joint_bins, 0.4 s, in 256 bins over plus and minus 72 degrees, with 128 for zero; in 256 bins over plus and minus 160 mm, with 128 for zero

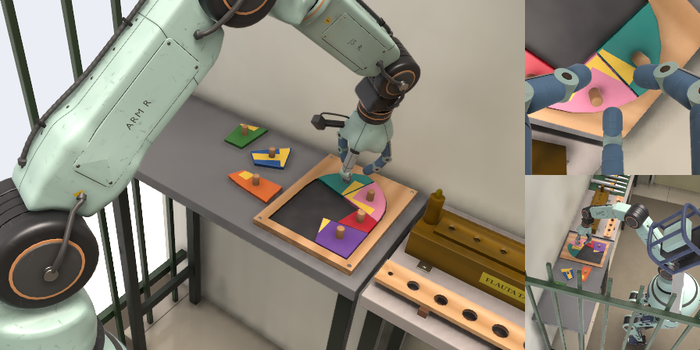R joints 19 29 88 23 49 -39, 543 -134 88, 19 18 -97, 98 7 20, 38, tips 0 -27 146, 23 14 146, -23 14 147. Torso joints 193. Base. Camera -252 -459 678, 67 45 -60, 59 -80 6

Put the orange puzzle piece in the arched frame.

114 112 157 134 109 141 70 128 128 128 128 128 128 128 128 128 128 128 128 128
